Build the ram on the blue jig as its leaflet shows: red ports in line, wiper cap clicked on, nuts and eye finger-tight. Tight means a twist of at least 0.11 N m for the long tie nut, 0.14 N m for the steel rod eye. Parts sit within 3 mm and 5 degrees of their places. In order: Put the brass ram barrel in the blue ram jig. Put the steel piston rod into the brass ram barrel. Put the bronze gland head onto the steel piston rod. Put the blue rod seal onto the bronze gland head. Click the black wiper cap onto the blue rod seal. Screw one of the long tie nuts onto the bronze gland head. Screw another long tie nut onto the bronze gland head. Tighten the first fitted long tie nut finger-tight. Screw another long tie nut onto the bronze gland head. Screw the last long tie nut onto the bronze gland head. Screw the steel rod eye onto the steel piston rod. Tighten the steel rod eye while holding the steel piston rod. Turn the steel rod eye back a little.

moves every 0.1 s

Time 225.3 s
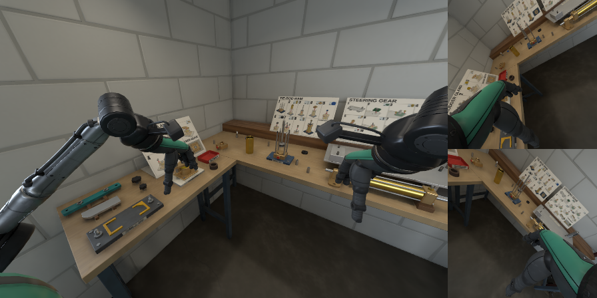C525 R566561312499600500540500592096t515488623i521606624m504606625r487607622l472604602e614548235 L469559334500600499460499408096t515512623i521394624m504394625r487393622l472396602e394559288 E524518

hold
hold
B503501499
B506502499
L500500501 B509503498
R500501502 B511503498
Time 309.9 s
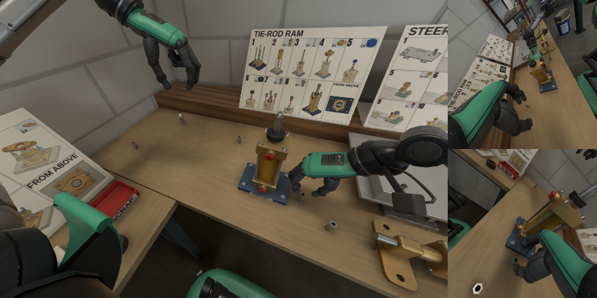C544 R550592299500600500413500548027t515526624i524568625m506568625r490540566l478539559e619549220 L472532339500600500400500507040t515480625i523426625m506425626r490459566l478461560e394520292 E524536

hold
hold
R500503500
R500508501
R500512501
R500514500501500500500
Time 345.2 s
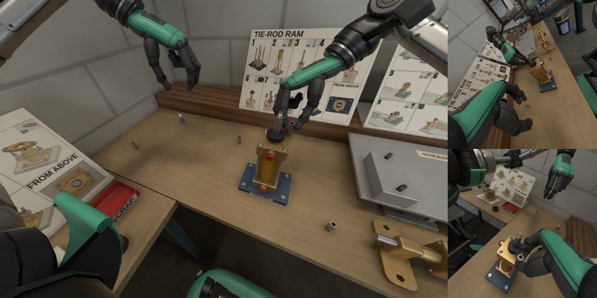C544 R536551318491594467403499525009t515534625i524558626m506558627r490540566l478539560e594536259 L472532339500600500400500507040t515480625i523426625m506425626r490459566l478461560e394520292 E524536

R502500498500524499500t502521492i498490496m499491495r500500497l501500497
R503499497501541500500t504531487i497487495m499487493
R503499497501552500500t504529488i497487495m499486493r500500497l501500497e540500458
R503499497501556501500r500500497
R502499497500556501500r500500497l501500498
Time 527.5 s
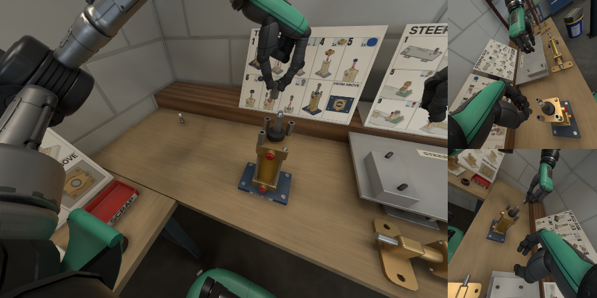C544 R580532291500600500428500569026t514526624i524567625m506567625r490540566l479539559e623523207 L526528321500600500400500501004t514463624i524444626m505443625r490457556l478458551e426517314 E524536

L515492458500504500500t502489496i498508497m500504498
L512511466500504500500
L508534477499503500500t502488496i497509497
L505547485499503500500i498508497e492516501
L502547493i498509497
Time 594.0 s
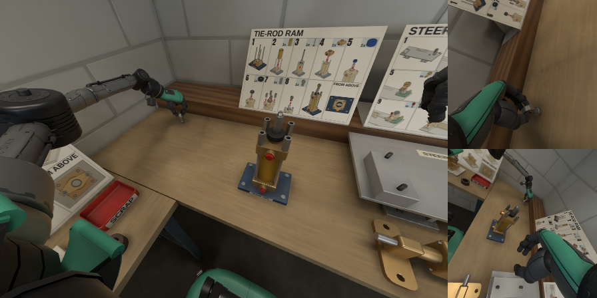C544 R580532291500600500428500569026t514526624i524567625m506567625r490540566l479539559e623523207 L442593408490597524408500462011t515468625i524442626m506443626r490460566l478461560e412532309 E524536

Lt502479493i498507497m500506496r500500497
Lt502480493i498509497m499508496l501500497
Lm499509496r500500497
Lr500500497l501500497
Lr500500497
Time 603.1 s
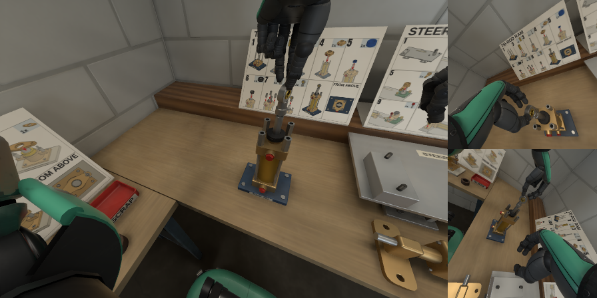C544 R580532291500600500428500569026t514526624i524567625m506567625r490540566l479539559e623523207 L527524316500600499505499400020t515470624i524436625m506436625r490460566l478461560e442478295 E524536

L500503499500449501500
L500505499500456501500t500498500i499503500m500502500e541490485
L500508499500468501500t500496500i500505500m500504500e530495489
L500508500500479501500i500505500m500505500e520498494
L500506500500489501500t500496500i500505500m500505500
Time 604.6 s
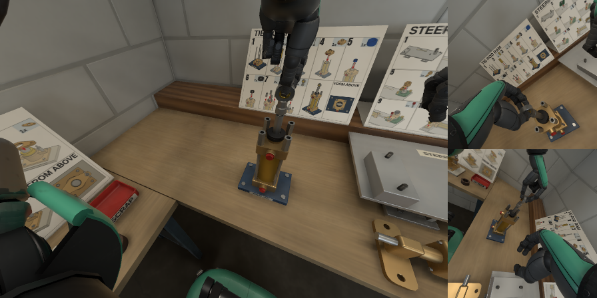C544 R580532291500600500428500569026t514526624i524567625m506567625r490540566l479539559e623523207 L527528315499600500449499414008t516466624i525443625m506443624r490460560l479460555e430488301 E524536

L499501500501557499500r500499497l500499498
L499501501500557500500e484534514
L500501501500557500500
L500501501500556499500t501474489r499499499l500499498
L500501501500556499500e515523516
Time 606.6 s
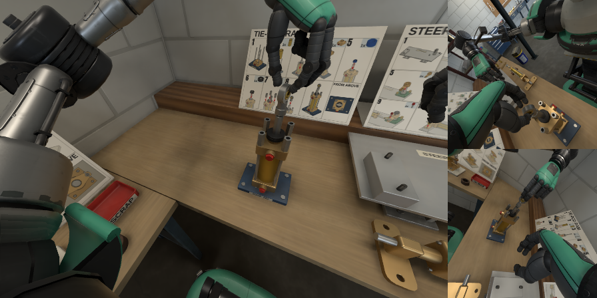C544 R580532291500600500428500569026t514526624i524567625m506567625r490540566l479539559e623523207 L528526315500600500424500565019t515470624i525436625m507437625r490460559l478460553e438510315 E524536

L499493499500455500500m500499500l501501505e464487487
L499496499499447499500r500501503e464485484
L499498499500444499500r500500502l500500503e469482482
L500500500500443499500r500500502l500500502
L500499499500444499500r500500502l500500502e489474482
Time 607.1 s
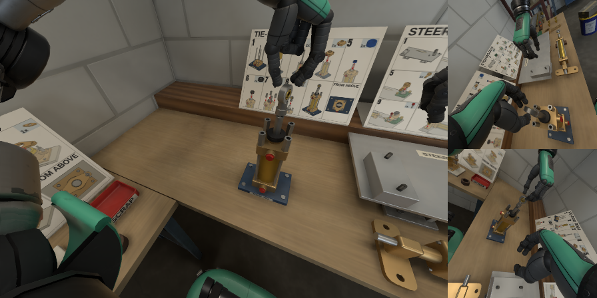C544 R580532292500600500428500569026t514526624i524567625m506567625r490540566l479539559e623523207 L527525316500600500403500477019t515470624i524436625m507436625r490460564l478460558e424502307 E524536

L500500499500443499500r500500502
L500499499500443500500e513464482
L501500500500443500500l501501501
L501499500500443501500e535462482
L500499500500442501500e544471488
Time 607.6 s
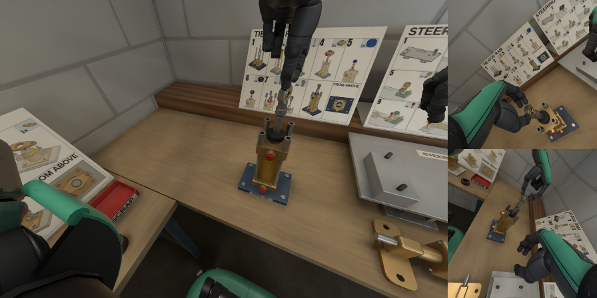C544 R580532291500600500428500569026t514526624i524567625m506567625r490540566l479539559e623523207 L527524315500600499467499406019t515470624i524436625m507436625r490460566l479461560e431485299 E524536

L500499500500442501500
L500501500500442501500
L500501500500444501500e551481483
L501503499500449501500
L500505499500458501500t500496500i500502500m500504500
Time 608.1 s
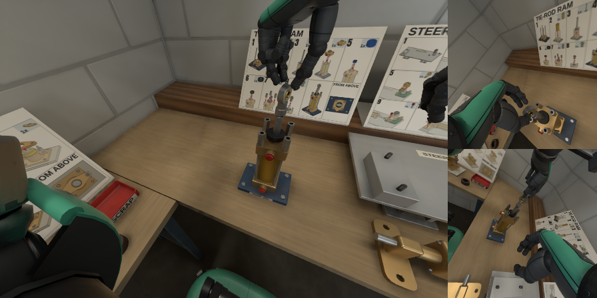C544 R580532292500600500428500569026t514526624i524567625m506567625r490540566l479539559e623523207 L527525315501600500558500418019t515470624i524436625m507436625r490460566l479461560e454476292 E524536

L500509500499471501500i500503500
L500508500500482501500t500496500m499504500e516501497
L499505500500491501500t500496500i500503500m499505500
L499502499500502500500t500501500i500503500
L499502499500517500500i500503501m500499500
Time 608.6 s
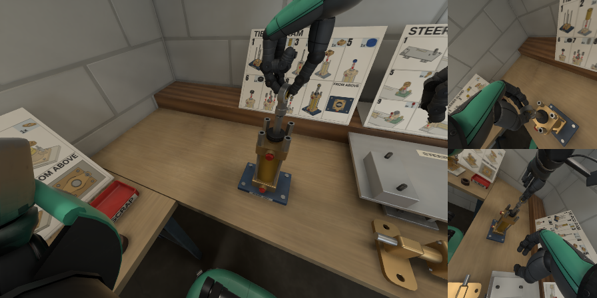C544 R580532291500600500428500569026t514526624i524567625m506567625r490540566l479539559e623523207 L527527315500600500572500430012t515468624i524441625m506441626r490460566l479461560e461476291 E524536

L499502500500532500500i500503501
L500501500500546500500t500495499i499500499m500502499e462503508
L500500500500554500500t501484495i498506497m500508497r500499498l500499498
L500500499501557500500t502475491i497511495m499513495r500500497l500500497e449515513
L499500500501557499500t502473489i497515494m499512494r500500497l501500497
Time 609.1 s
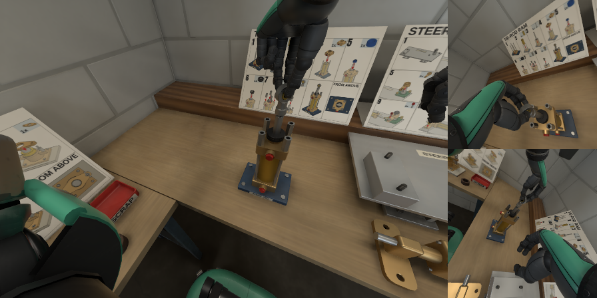C544 R580532291500600500428500569026t514526624i524567625m506567625r490540566l479539559e623523207 L527528315499600500494500400008t517465624i523440625m505444624r490460564l479461558e443480296 E524536

L499499500501558499500i498515494r500500497l501500497e450530515
L499499501500558500500t501475489r500500497
L499499500500557500500t500475489r500500497l500500498
L499500500500557499500r500500497l500500498e473535513
L500500501500557499500
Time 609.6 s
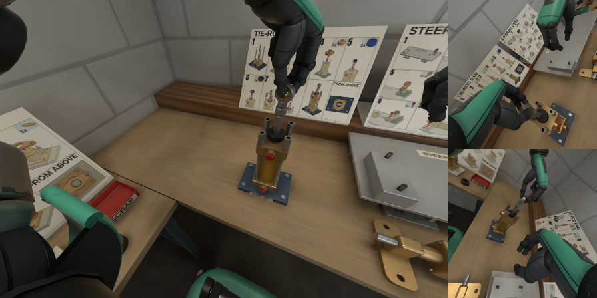C544 R580532291500600500428500569026t514526624i524567625m506567625r490540566l479539559e623523207 L527528315499600501412499452008t517465624i524440625m505443624r490460559l479461554e423496304 E524536

L500499501500557499500r500499498l500499498
L500500501500557499500
L500500501500557499500e520522517
L500500501499558500500t499476489r499499499l500499499
L500499500499555500500
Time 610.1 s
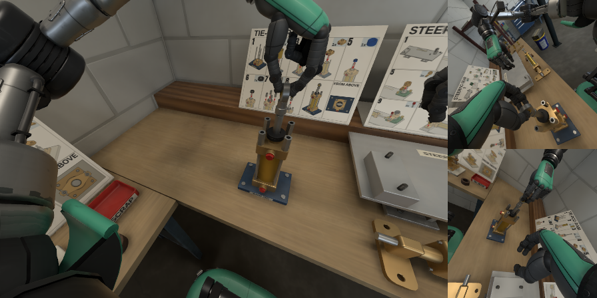C544 R580532291500600500428500569026t514526624i524567625m506567625r490540566l479539559e623523207 L527528315500600501412500548008t516465624i524440625m505443624r490459557l478459552e429508312 E524536

L500499500499546500500e537506511
L500499500499534500500t500485495i498509497m500507497
L500499500500518501500t500497500i500501500m500501500
L500498500500504501500t500501500i500499500m500499500
L500493501500492501500t500501500i500499500m500499500
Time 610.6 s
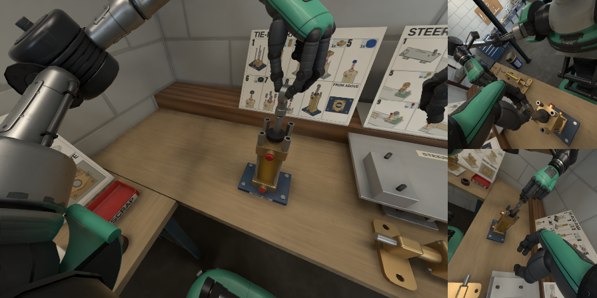C544 R580532292500600500428500569026t514526624i524567625m506567625r490540566l479539559e623523207 L528528315500600500436500577012t516467624i524439626m505442625r490459557l478459552e441511315 E524536

L499490501499481500500t500501499i500498499m500498499
L499489500500467500500t500502500i500498500m500497500
L499493499500456500500i500497500m500497500e466488488
L499496499500448499500t500502500i500499500m500497500r500500502l500501502e465484484
L499499499499445499500t499502500m501497500r500501506l500500503e469482482
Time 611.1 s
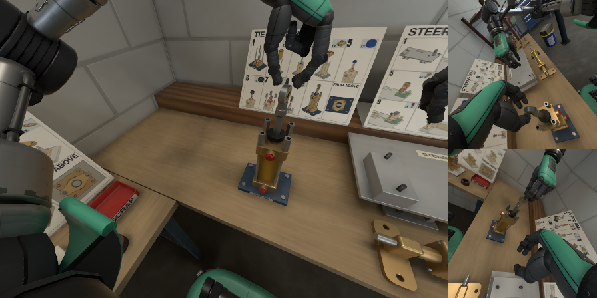C544 R580532291500600500428500569026t514526624i524567625m506567625r490540566l479539559e623523207 L528525316500600501402500518017t516469624i524436625m505438625r490459558l478459553e429506311 E524536

L500500499499444499500l500501503
L500499499500445499500r500500503l501502503
L500500499500445500500i500499500r500500502l501502503e499469482
L500499499500444500500r500500502l501501503
L500499499500444500500r500500502
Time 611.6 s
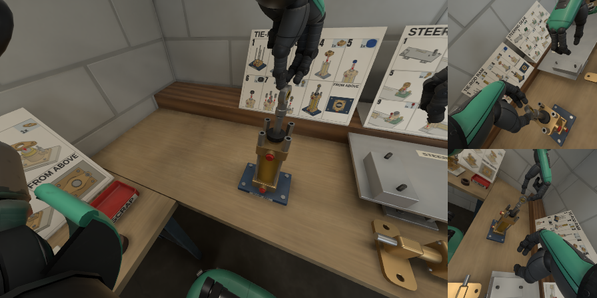C544 R580532292500600500428500569026t514526624i524567625m506567625r490540566l479539559e623523207 L527524316500600500430500429020t515470624i524436625m506436625r490460564l479461558e424493302 E524536

L501500499500444500500r500500502l500500502e533464483
L501500500500443501500e542470488
L500500500500443501500
L500500500500444501500
L500501500499446502500e550480483
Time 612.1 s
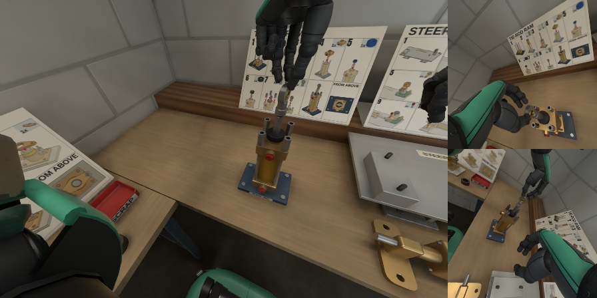C544 R580532291500600500428500569026t514526624i524567625m506567625r490540566l479539559e623523207 L527524316501600500520500402020t515470624i524435625m506436625r490460566l479461559e444479296 E524536

L500504499499450502500
L500506499500459501500t500497500i500503500m500503500
L500509500500471501500t500496500i500504500m500504500e526499495
L500508501500482501500i500504500m500504500
L499505500500491501500t500497500i500504500m500504500
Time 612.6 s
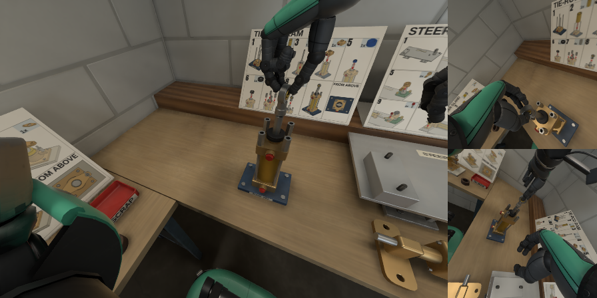C544 R580532291500600500428500569026t514526624i524567625m506567625r490540566l479539559e623523207 L527527315499600500569500428013t515467624i524439625m506440625r490460566l479461559e460476291 E524536

L499502499500502500500t500502500i500504500m500504500
L499501500500517500500i499499500m500504500
L499502500500532500500t500492498i499503499m500502499
L500502499500545500500t501480494i498508497m500505497r500500497l501499498e462505509
L500501499500552500500t502472489i498514495m499509495
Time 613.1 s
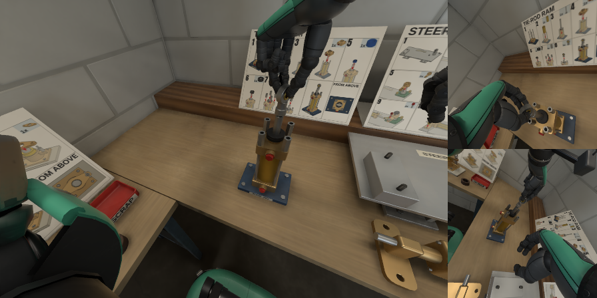C544 R580532291500600500428500569026t514526624i524567625m506567625r490540566l479539559e623523207 L527528315499600500528500404009t516466624i524440625m506443624r490460564l479461558e451477294 E524536

L499500500500556500500t502473489i498514495m499510495r500500497l501499497
L499500500500556500500i497515494m499511494r500500497e449524515
L499500501501556499500l500500498
L499500500501556499500i497514495m500511495r500500497l500500498
L499500500500556499500m500510495l500500498e465537514
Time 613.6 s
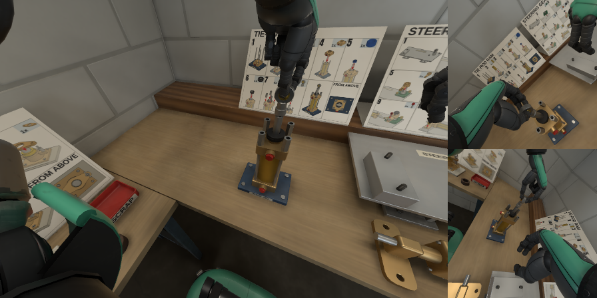C544 R580532291500600500428500569026t514526624i524567625m506567625r490540566l479539559e623523207 L527528315499600501436500423008t516465624i523440625m506443624r490460560l479460554e428490302 E524536

L499500501500556500500t501475489r500499497l500499498
L499500501500556500500
L499500501500556499500i498515494r500499498l500499498e498530515
L500500502500556499500
L500500502500556500500
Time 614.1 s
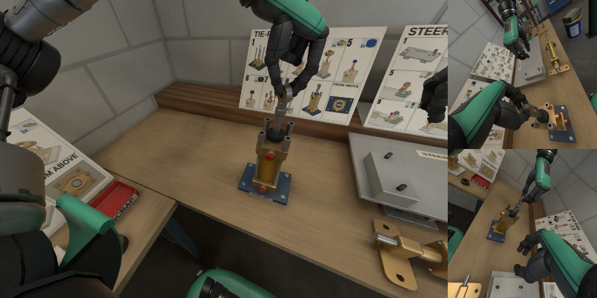C544 R580532291500600501428500569026t514526624i524567625m506567625r490540566l479539559e623523207 L528529315500600501401500511008t516464624i523440625m505443624r490459557l478459552e424505309 E524536

L500500501500557500500t500476490r500499499l500499499e532516517
L500500501499549500500
L500500501499529500500
hold
hold
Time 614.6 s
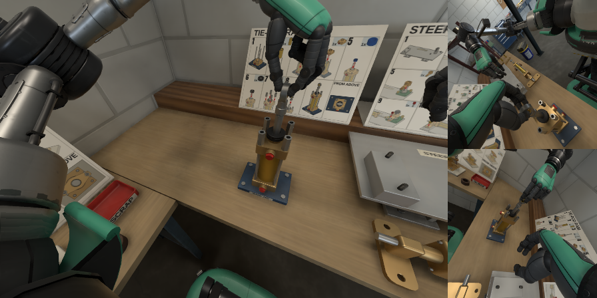C544 R580532291500600500428500569026t514526624i524567625m506567625r490540566l479539559e623523207 L527528315501600501421500562008t516464624i523440625m505443624r490458556l478458551e434510314 E524536

hold
L500500501500513501500
L500500501500524500500t500481493i498511496m500508496r500499499
L501500501500520500500t500494498i500504499m500503499r500499500e519499503
L500500501500509500500t500501500i500499500m500499500r500501500
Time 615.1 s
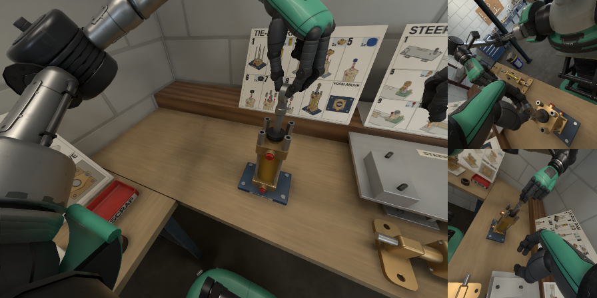C544 R580532291500600500428500569026t514526624i524567625m506567625r490540566l479539559e623523207 L528528315501600500437500578010t516466624i524439626m505442625r490457556l478458551e440511315 E524536

Lt500501500i500499500r500501500
Lt499501500i499499500m500498500
L500500500t500502500i500498500m500498500
Lt500503500i500497500m500497500
L500499500500499501500
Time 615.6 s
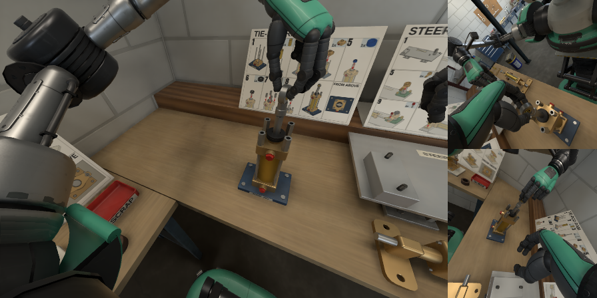C544 R580532291500600500428500569026t514526624i524567625m506567625r490540566l479539559e623523207 L527528315501600500438500578017t516469624i524435626m505439625r490458556l478458551e441511315 E524536

L500494499500493500500
L501490499500484500500i500501500m500499500r500500503l500501501
L500490499500470500500t499501500m500498500r500501503l501502505
L499492499499457500500m501498500r500501507l500501504e467490489
L499495500499448499500l501501506e462485484
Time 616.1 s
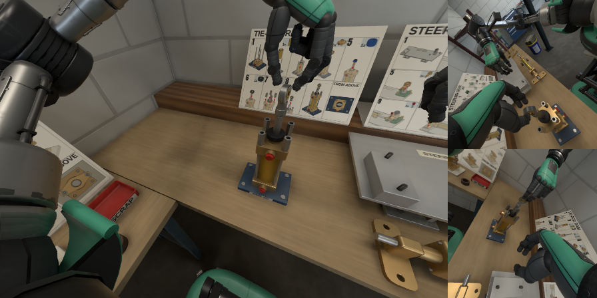C544 R580532291500600500428500569026t514526624i524567625m506567625r490540566l479539559e623523207 L528525315500600500409500540019t515470624i523436626m506436625r490460562l478460555e433507313 E524536

L499498500500444499500r500500503e466481481
L500499499500442499500r500500502l501501503
L500500498500442499500r500500502
L500499499500442500500e499469482
L500499500500441500500r500500501l500500501
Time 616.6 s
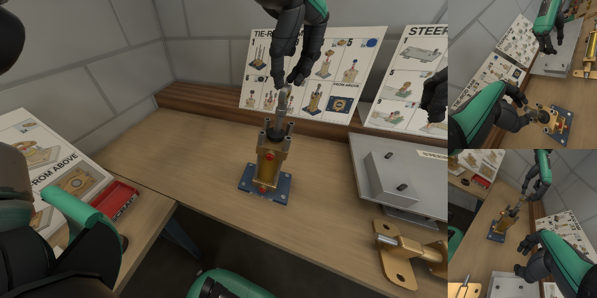C544 R580532291500600500428500569026t514526624i524567625m506567625r490540566l479539559e623523207 L527525315500600500417499444020t515470624i523436626m506436625r490460565l479461559e423496304 E524536

L501499500500441500500e524461482
L501500500500441500500
L500500500500441501500e544471489
L500500500500441501500
L500500500500441501500e554478485
